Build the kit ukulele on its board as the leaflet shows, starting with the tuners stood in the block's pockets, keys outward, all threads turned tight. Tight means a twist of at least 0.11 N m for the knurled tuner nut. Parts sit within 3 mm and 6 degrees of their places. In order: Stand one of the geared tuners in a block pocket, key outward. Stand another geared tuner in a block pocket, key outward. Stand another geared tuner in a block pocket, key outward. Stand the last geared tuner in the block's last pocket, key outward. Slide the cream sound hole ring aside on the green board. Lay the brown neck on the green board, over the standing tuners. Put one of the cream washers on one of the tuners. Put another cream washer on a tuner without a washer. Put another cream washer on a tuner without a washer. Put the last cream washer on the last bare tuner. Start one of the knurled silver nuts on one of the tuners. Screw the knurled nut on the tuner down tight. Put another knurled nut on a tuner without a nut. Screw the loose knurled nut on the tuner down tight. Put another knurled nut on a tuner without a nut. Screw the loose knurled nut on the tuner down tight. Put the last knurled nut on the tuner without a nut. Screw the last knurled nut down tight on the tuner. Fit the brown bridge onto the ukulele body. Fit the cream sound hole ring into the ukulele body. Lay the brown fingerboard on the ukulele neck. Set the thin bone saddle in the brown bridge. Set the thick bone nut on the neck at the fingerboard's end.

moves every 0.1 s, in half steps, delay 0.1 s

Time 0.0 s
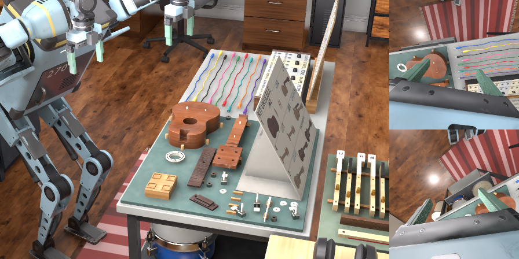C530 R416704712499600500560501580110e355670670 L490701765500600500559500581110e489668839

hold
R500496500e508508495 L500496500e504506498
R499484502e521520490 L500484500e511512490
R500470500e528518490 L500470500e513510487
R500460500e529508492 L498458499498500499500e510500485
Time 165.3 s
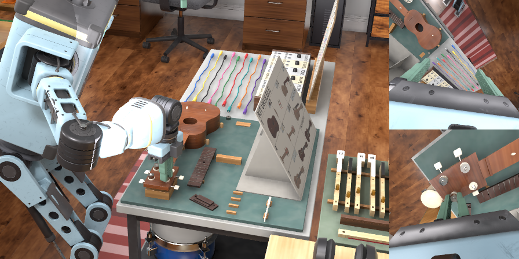C530 R481749621499600500561501579015e434686561 L488668768500600500461500592110e452644828

R499506502500612500500
R500506500500612500500
R500506500502614501500
R500506500502614501500
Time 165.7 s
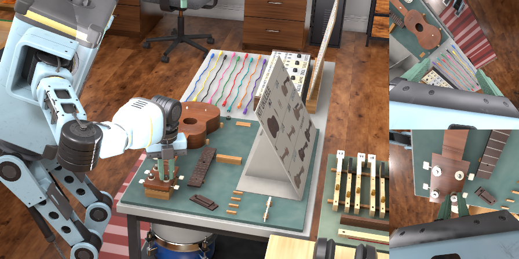C530 R481750621499600499600501508015e435686561 L488668768500600500461500592110e452644828

R500506500500614500500
R500506500500614500500e500500500
R500506500500614500500
R500506500502612501500
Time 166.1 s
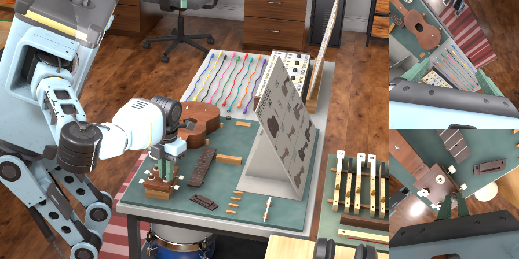C530 R481750621500600500572500430015e434687561 L488668768500600500461500592110e452644828

R500506500502614501500
R500506500500614500500
R499506502499612502500
R499506502502612501500e502500501
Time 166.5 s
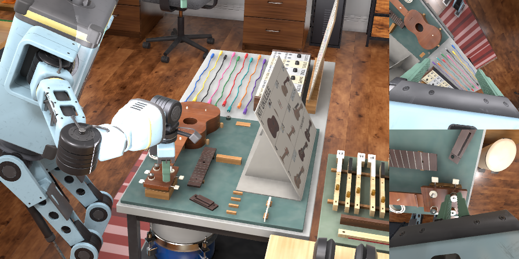C530 R481750621500600499496499400015e434688561 L488668768500600500461500592110e452644828

R499506502502614501500
R500506500502614501500
R500506500500612500500
R499506502500612500500
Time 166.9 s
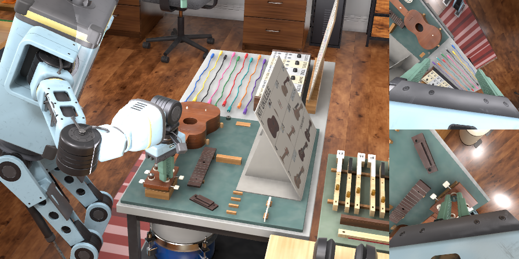C530 R481750621499600500423499436015e434689561 L488668768500600500461500592110e452644828

R499506502502614501500
R500506500502614501500e500500500
R500506500502604501500
R500506500500562500500
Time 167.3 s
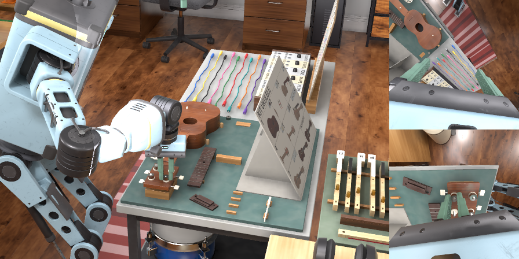C530 R481750621499600500401500514015e434690561 L488668768500600500461500592110e452644828

R500506500500522500500
hold
hold
R500502500500500500511
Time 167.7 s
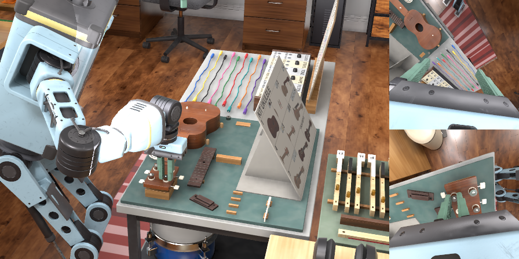C530 R481750621500600499405500532015e433690561 L488668768500600500461500592110e452644828

R500500500500492500500
R500500500500450500500
R499498502500406500500
R499498502500386500500
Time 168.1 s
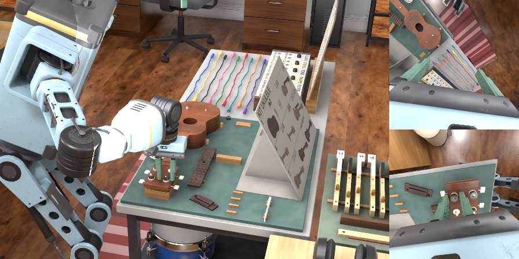C530 R481750621499600499400499507026e433690561 L488668768500600500461500592110e452644828

R500500500500380500500e502494501
R501500498500380500500
R500500500500380500500
R500502500500382500500e503494499
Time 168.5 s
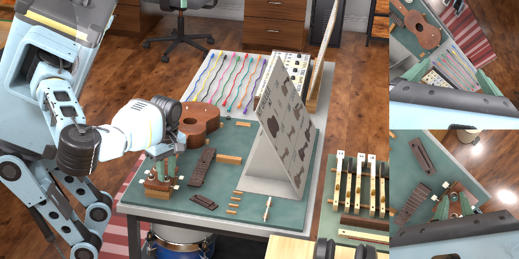C530 R481749621499600500431499428026e434689561 L488668768500600500461500592110e452643828

R500500500500380500500
R500500500500380500500
R500500500500380500500
R500500500501382498500e500492500
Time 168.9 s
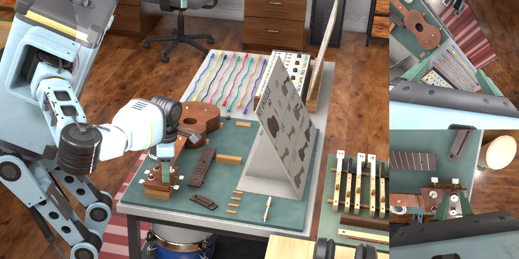C530 R481750621499600500514500401026e434688561 L488668768500600500461500592110e452644828

R500500500501382498500
R500500500500382500500
R500502500500382500500
R500500500500380500500
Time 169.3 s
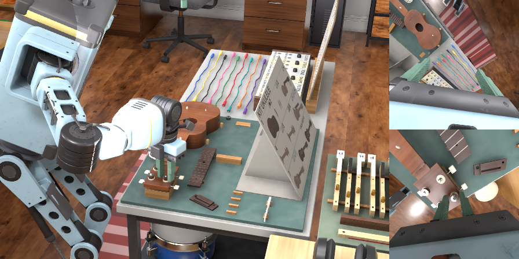C530 R481750621499600500585501448026e434687561 L488668768500600500461500592110e452644828

R500500500500380500500e503492499
R500500500500382500500
R501500498500382500500
R500500500500382500500
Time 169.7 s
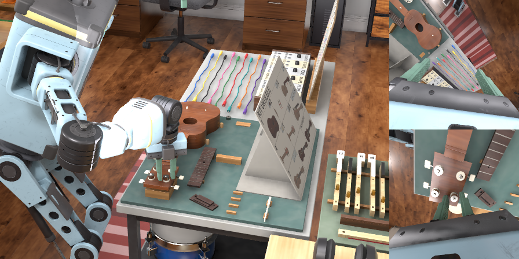C530 R481750621499600500594501534026e435686561 L488668768500600500461500592110e452644828

R500500500500382500500
R500500500500380500500e503490499
R500500500500382500500
R500500500500382500500
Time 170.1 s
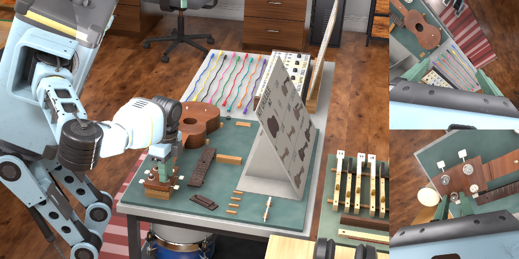C530 R481750621499600499533501594026e435685561 L488668768500600500461500592110e452644828

R500500500500382500500
R500500500500382500500
R500500500500390500500
R500500500500430500500
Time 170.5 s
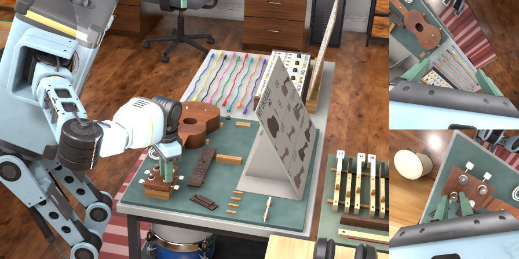C530 R481750621499600500449500586026e435685561 L488668768500600500461500592110e452644828

R500500500500474500500e503494502
hold
hold
R500500500500500500474
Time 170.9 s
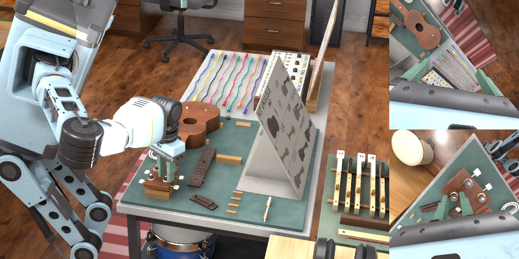C530 R481750621499600499432500573026e435684561 L488668768500600500461500592110e452643828

R500500500
hold
hold
R500500500500510500500
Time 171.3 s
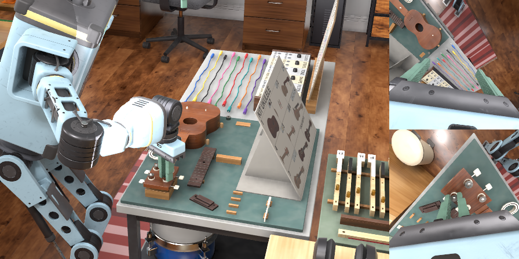C530 R481750621499600499432500573016e435684561 L488668768500600500461500592110e452644828

R500504500500550500500
R500506500500594500500
R500506500500616500500
R500506500500618500500e500502500
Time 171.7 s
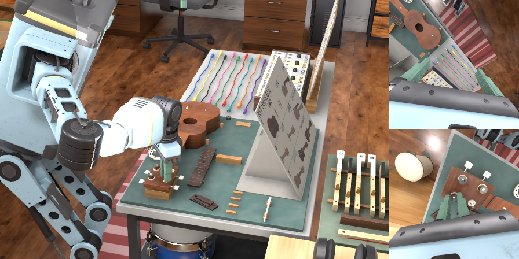C530 R481750621499600499472500596016e435685561 L488668768500600500461500592110e452643828

R500506500500618500500
R500506500500620500500
R500506500500620500500
R500506500500620500500
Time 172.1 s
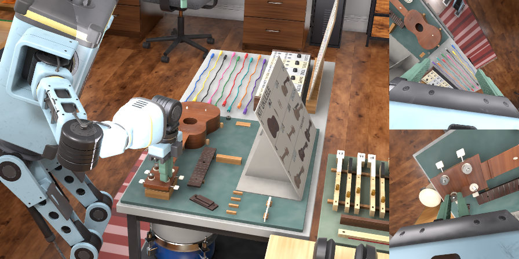C530 R481750621499600499556501583016e435686561 L488668768500600500461500592110e452644828

R500506500500620500500e500502500
R500506500500620500500
R500506500500622500500
R500506500500622500500
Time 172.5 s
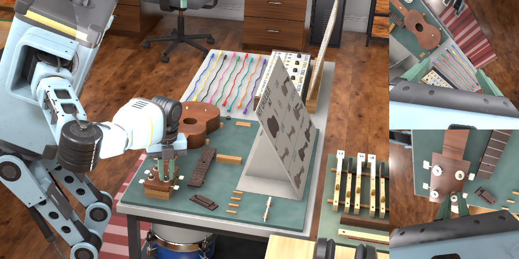C530 R481750621499600499600501508016e435686561 L488668768500600500461500592110e452644828

R502506501500620500500e500502500
R502506501500620500500
R502506501501618498500
R500506500501620498500
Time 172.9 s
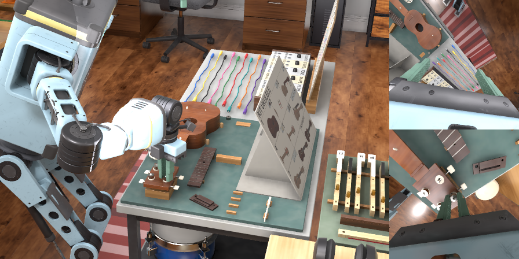C530 R481750621499600499569500428016e434687561 L488668768500600500461500592110e452643828

R502506501500620500500
R502506501500620500500e502504501
R502506501500620500500
R500506500501620498500
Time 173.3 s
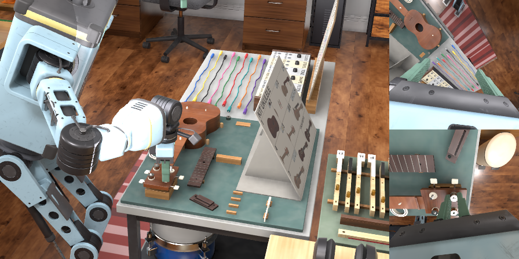C530 R481750621499600499487499401016e434688561 L488668768500600500461500592110e452643828

R500506500501620498500
R502506501500620500500e502504501
R502506501502620501500
R502506501500620500500
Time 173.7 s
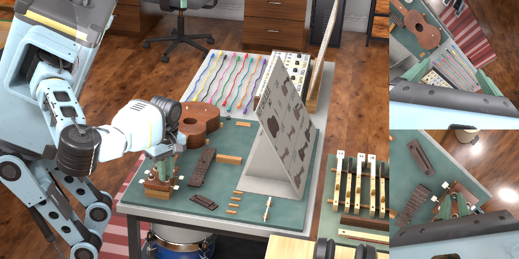C530 R481750621499600499415499447016e434689561 L488668768500600500461500592110e452643828

R500506500500620500500
R500506500500612500500e498502499
R500506500500570500500
R500506500500526500500
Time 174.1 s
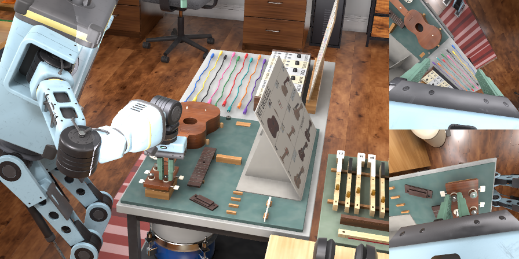C530 R481750621499600499404499527016e433690561 L488668768500600500461500592110e452644828

hold
hold
R500502500500500500510
R500500500500492500500
R500500500500452500500
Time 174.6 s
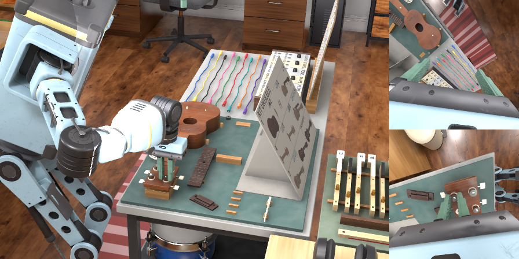C530 R481750621499600499405499531019e434690561 L488668768500600500461500592110e452644828

R500500500500406500500
R500500500500386500500
R500500500500384500500
R500500500500380500500e501490498
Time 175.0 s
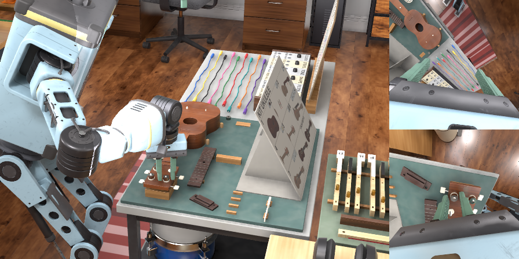C530 R481750621499600499403499475026e434690561 L488668768500600500461500592110e452644828

R500500500500380500500
R500500500500380500500
R500500500500382500500
R500500500500382500500
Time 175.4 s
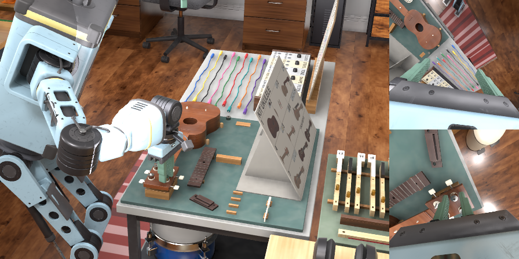C530 R481750621499600499459499409026e434689561 L488668768500600500461500592110e452643828

R500500500500382500500e501492498
R500500500500382500500
R500500500500380500500
R500500500500382500500
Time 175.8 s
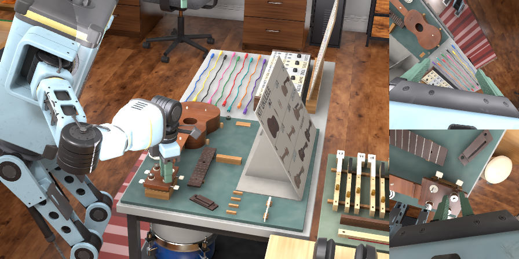C530 R481750621499600499545500411026e434688561 L488668768500600500461500592110e452644828

R500500500500382500500
R500500500500382500500e503490499
R500500500500380500500
R500500500500382500500
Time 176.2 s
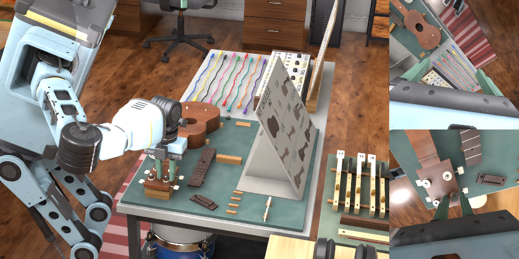C530 R481750621499600499598501478026e434687561 L488668768500600500461500592110e452644828

R500500500500380500500
R500500500500380500500
R500500500500382500500e501490498
R500500500500382500500
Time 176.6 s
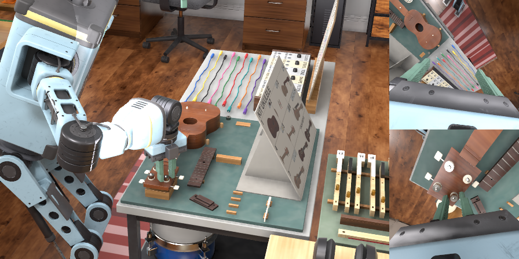C530 R481750621499600499578501563026e434686561 L488668768500600500461500592110e452644828

R500500500500382500500
R500500500500382500500
R500500500500380500500
R500500500500382500500
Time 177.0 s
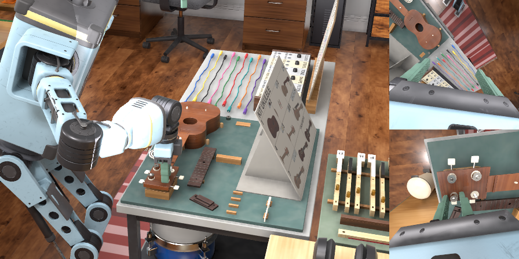C530 R481750621499600500501500600026e435685561 L488668768500600500461500592110e452644828

R500500500498390499500e503490499
R500500500498430499500
R500500500500474500500
hold
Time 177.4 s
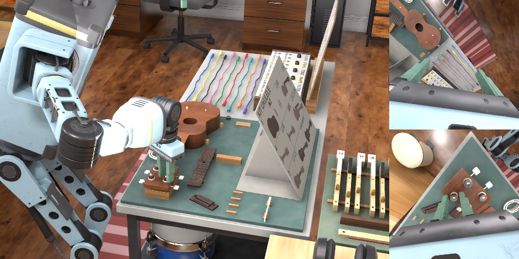C530 R481750621500600499436500577026e435684561 L488668768500600500461500592110e452644828

hold
R500500500500502500474
hold
hold
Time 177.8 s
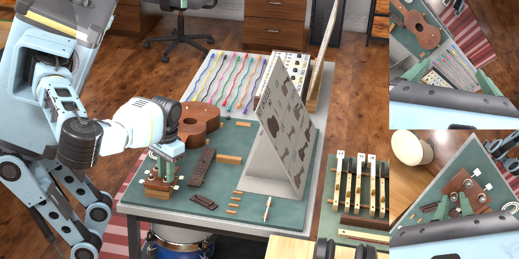C530 R481750621500600500432500574019e435684561 L488668768500600500461500592110e452644828

hold
R500500500500508500500
R500504500500548500500
R500506500500592500500
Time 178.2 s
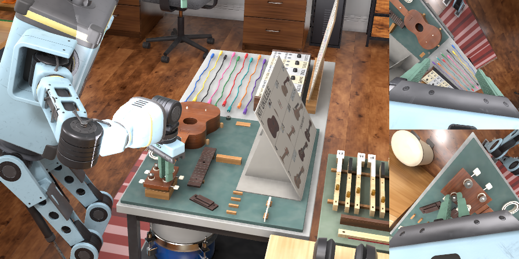C530 R481750621500600500434500575015e435684561 L488668768500600500461500592110e452644828

R500506500500614500500
R500506500502620501500
R500506500502620501500
R500506500500618500500e502502501
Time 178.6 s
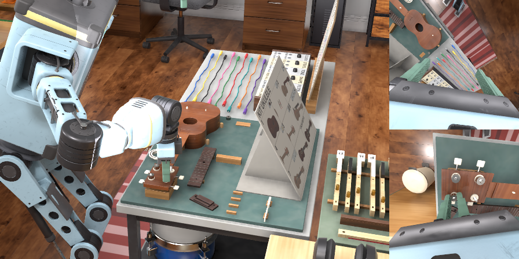C530 R481750621500600500506500600015e434685561 L488668768500600500461500592110e452644828

R500506500500620500500
R500506500502620501500
R500506500502620501500
R500506500500620500500
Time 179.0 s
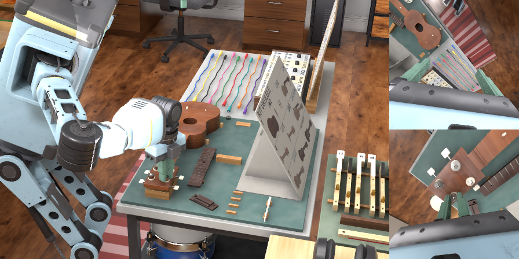C530 R481750621499600499581501559015e434686561 L488668768500600500461500592110e452644828

R500506500500618500500e498500499
R500506500500620500500
R500506500502620501500
R500506500502620501500
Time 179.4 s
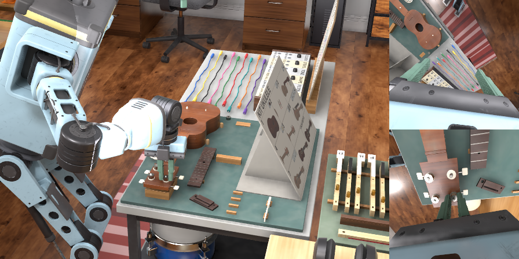C530 R481750621499600499597500474015e434687561 L488668768500600500461500592110e452643828

R500506500500620500500
R500506500500620500500e500502500
R500506500500620500500
R500506500500620500500
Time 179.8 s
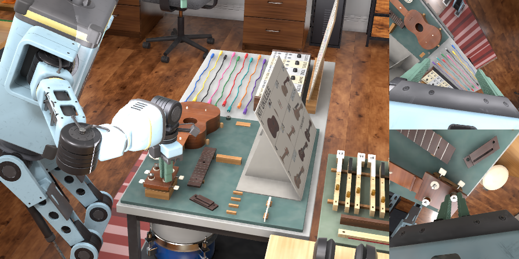C530 R481750621499600499541500409015e434688561 L488668768500600500461500592110e452644828

R500506500500620500500
R502506501500618500500
R502506501500618500500e500502500
R500506500500620500500
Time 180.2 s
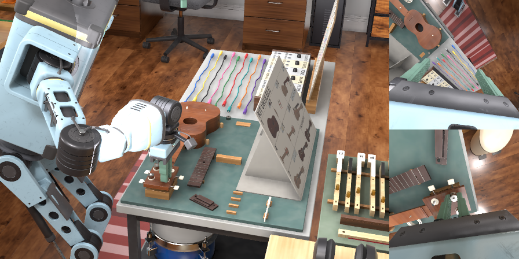C530 R481750621499600499455499411015e434689561 L488668768500600500461500592110e452644828

R500506500500620500500
R500506500500620500500
R500506500500618500500
R500506500500612500500e500502500
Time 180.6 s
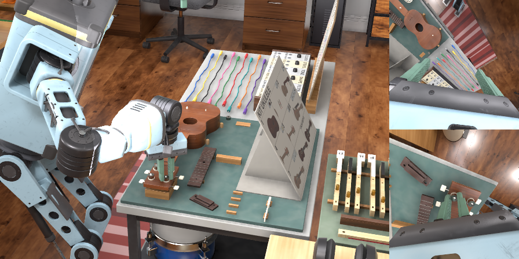C530 R481750621499600499402499478015e434690561 L488668768500600500461500592110e452644828

R500506500500570500500
hold
R500506500500504500500
hold
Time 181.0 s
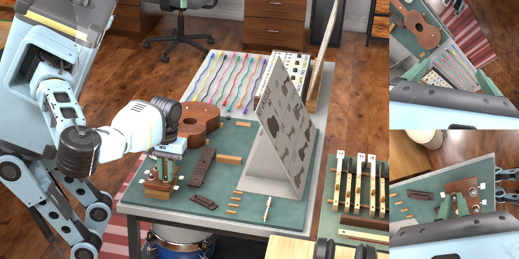C530 R481750621499600499405500531015e434690561 L488668768500600500461500592110e452644828

R500506500500500500511
R500502500
R500500500500492500500
R502496501500454500500
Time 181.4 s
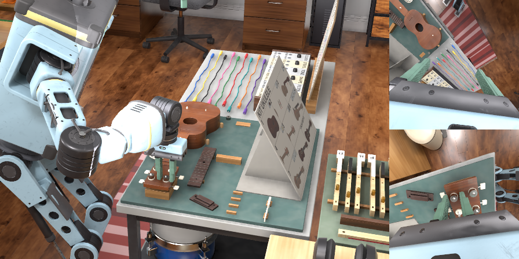C530 R481750621499600499405500531026e434690561 L488668768500600500461500592110e452644828

R500498500500412500500
R500500500500392500500
R500502500500386500500
R500500500500386500500e501490498
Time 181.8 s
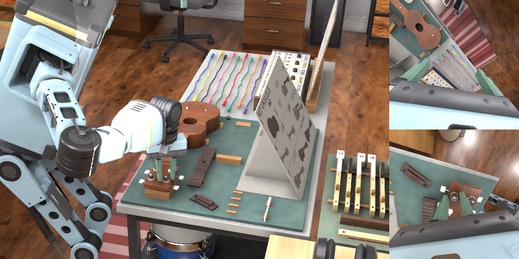C530 R481750621499600499406499467026e434690561 L488668768500600500461500592110e452644828

R500500500500386500500
R500500500500388500500
R500500500500388500500
R500500500500388500500
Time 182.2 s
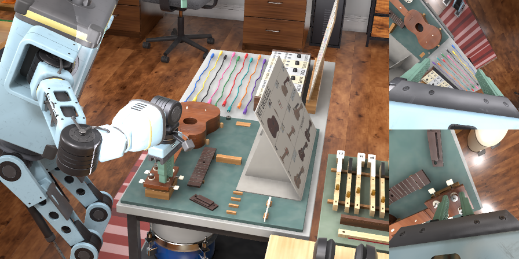C530 R481750621499600499462499408026e434689561 L488668768500600500461500592110e452644828

R500500500500386500500
R500500500500386500500e501490498
R500500500500386500500
R500500500500388500500
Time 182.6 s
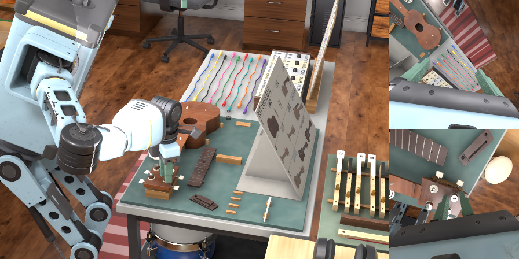C530 R481750621499600499544500410026e434688561 L488668768500600500461500592110e452644828

R500500500500386500500
R500500500500386500500
R500500500500396500500
R500500500500434500500
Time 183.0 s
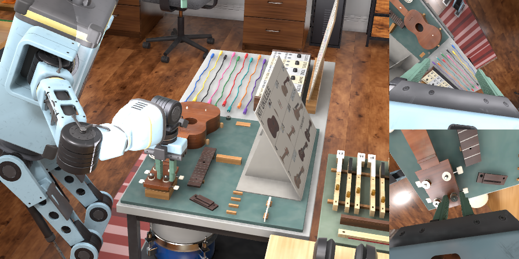C530 R481750621499600499596501473026e434688561 L488668768500600500461500592110e452643828

hold
hold
hold
R500500500500500500474
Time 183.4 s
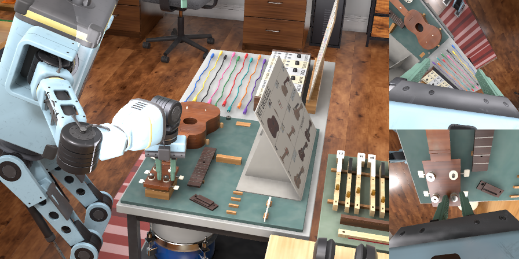C530 R481750621499600500600501493026e434688561 L488668768500600500461500592110e452643828

hold
hold
hold
R500502500500524500500e503494499
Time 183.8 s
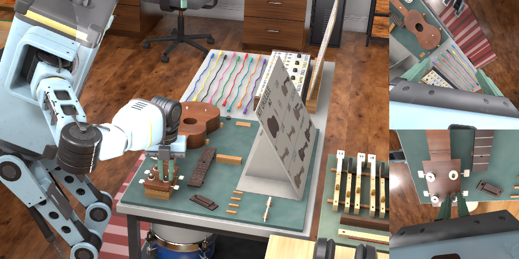C530 R481750621499600500600501493015e434688561 L488668768500600500461500592110e452643828

R500504500500568500500
R500506500500598500500
R500506500502608501500
R500506500502608501500
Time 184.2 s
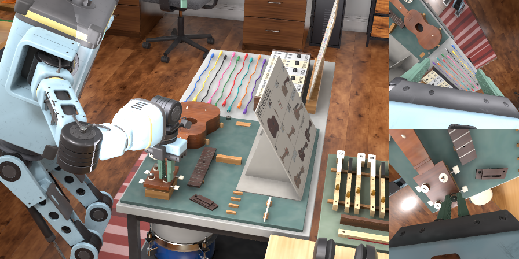C530 R481750621500600499582500443015e434687561 L488668768500600500461500592110e452644828

R500506500500608500500e500502500
R500506500500608500500
R500506500502610501500
R498506499502610501500
